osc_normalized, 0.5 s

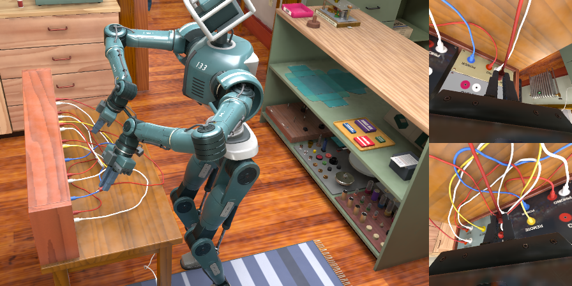R 483 -49 1010, 54 -20 -82, 34 94 -1, 11. L 502 269 1005, 54 20 -82, -34 94 0, 11. Base. Camera 618 1392 1979, -32 -75 -58, -94 35 7

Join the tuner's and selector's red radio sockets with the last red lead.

[0.353, 0.550, 0.094, 0.003, -0.004, 0.389, 1.00, 0.275, -0.206, 0.134, -0.006, -0.003, -0.391, 1.00, 0.000, 0.000, 0.000]
